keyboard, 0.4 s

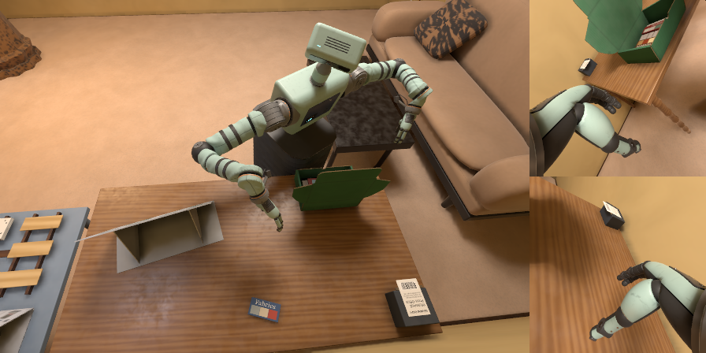R 39 830 354, 0 100 2, 66 1 -75, 81, tips 12 -8 104, 18 87 105, 3 86 105. L 638 851 783, 0 100 0, 32 0 95, 58, tips 13 -4 104, 18 -75 106, 4 -75 105. Base. Camera 1769, 1 84 54, 100 -2 0

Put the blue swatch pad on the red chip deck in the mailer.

R> d22 f12 s61 e16 L> x1
